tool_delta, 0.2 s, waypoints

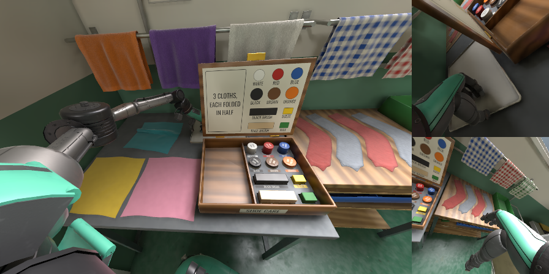R 490 152 60, 0 100 0, 43 0 90, 96, tips 15 -12 123, 21 106 124, 4 106 125, -13 107 122, -28 104 102. L -68 472 577, -12 98 14, -99 -12 -5, 34, tips 14 -16 125, 21 -61 124, 4 -68 125, -13 -62 122, -28 -64 109. Base. Head 26 35. Camera 492, -4 67 74, 100 6 0

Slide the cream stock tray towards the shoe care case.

R500501501500500500500 L503480503500500500485t501493499i500495501m500500500r500500500l500499500 B500500500
